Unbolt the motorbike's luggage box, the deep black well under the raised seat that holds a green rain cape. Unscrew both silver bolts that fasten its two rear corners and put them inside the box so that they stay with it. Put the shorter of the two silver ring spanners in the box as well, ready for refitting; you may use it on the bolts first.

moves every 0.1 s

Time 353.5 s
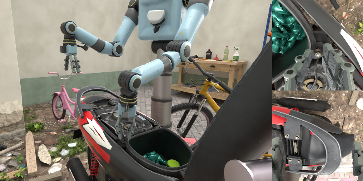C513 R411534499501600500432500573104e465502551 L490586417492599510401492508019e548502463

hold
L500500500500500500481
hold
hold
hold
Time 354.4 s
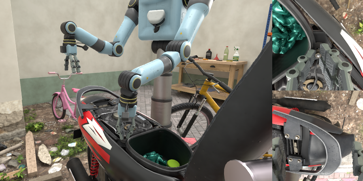C513 R411534499501600500432500573104e465502551 L490586417492599510401492508007e548502462

hold
hold
L500499502501477498500
L500499502503454496500
L500499502504446495500
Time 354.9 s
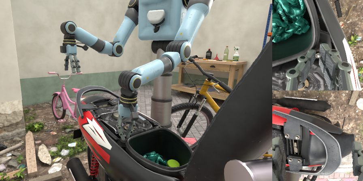C513 R411534499501600500432500573104e465502551 L490586417492599509403495475007e549502463

L500499502504446495500
L500499502504445495500
L500499501504445495500
L500499501505445495500
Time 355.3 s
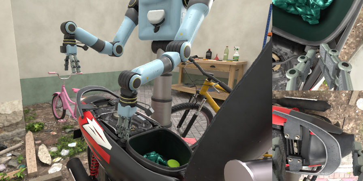C513 R411534499501600500432500573104e465502551 L489586417492599509452504412007e549502463

L500499501504445495500
L500499501504445495500
L500499501504445495500
L500499501504445495500
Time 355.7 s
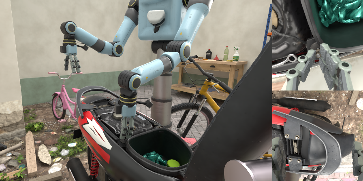C513 R411534499501600500432500573104e465502551 L489586417492599509543512410007e548502463

L500499501504446495500
L500499501504446495500
L500499501504445495500
L500499501504445495500
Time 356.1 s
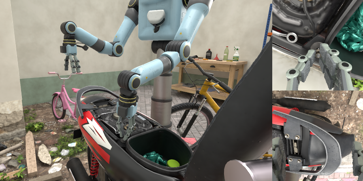C513 R411534499501600500432500573104e465502551 L489586417493599509595510472007e548502463

L501499501504446495500
L501499501504446495500
L501499501504445495500
L501499501504445495500
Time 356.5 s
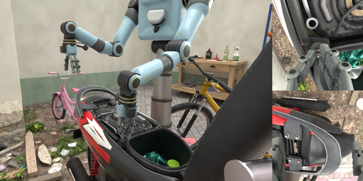C513 R411534499501600500432500573104e465502551 L489586417493599509586502552007e548502463

L501499501504446495500
L501499501504446495500
L501499501504445495500
L501499501504445495500
